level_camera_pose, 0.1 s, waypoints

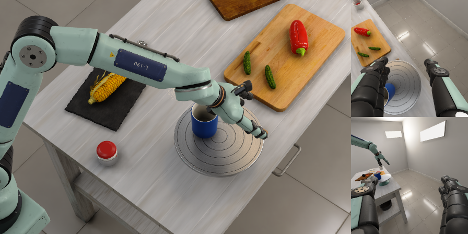R -391 1230 231, 92 12 37, 34 20 -92, 152, tips 0 -92 177, 15 90 178, -15 90 178. L 157 1310 840, 55 81 19, 32 0 -95, 95, tips 0 52 189, 15 -66 187, -15 -66 187. Camera 2462, -3 84 54, 100 3 0
R402808308592512537534520408152t500500500i500500500m500500500 L539828460555581519532500405095t500500500i500500500m500500500

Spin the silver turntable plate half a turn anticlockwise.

L539828460555581519532500405000t500403472i500549503m500549503
